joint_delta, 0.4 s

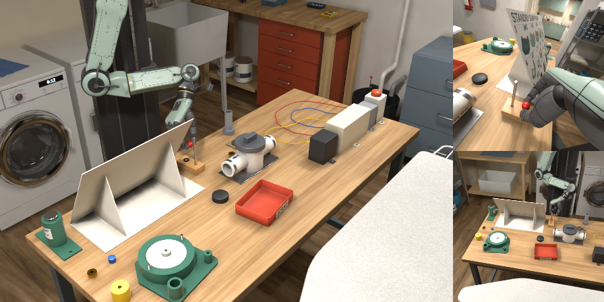R joints -74 -28 121 -39 -113 144, 267 92 945, 35 10 -93, 30 -95 1, 8, tips 20 35 148, 21 72 150, 8 52 82, -13 50 72. Torso joints 832. Base. Camera 1599 -528 1819, -73 43 -53, 51 86 -1

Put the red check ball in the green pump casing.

R409574460405512471492t500505499i500496499m500501496r500501496 B500500500
